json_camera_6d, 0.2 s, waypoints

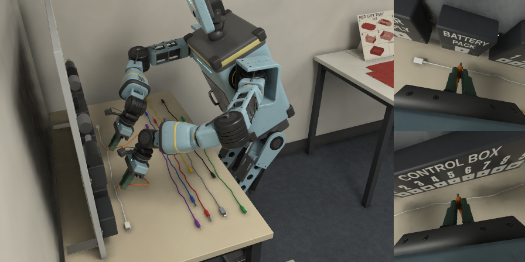R -357 66 1640, -52 81 28, -33 -49 81, 12. L -269 196 1431, -52 81 27, -36 -49 79, 12. Base. Camera 1007, -3 -85 -53
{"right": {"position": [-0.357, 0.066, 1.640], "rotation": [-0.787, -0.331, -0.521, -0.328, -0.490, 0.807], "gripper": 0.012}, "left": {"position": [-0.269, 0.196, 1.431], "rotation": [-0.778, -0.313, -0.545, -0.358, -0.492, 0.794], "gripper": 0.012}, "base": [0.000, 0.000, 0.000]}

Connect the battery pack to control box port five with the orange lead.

{"right": {"position": [-0.377, 0.075, 1.637], "rotation": [-0.786, -0.323, -0.528, -0.344, -0.480, 0.807], "gripper": 0.000}, "left": {"position": [-0.286, 0.205, 1.429], "rotation": [-0.782, -0.316, -0.537, -0.350, -0.491, 0.798], "gripper": 0.000}, "base": [0.000, 0.000, 0.000]}
